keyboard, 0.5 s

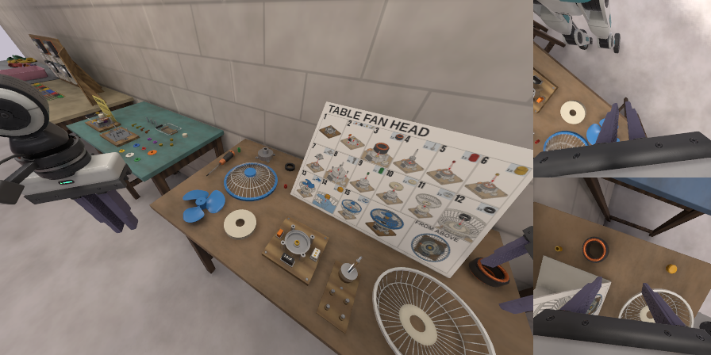R 547 465 136, -1 100 1, -40 1 -92, 92. L -312 341 217, 0 100 0, -96 0 -28, 17. Base. Camera 570, 0 68 73, 100 0 0

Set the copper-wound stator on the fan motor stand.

R> d86 f17 w48 e12
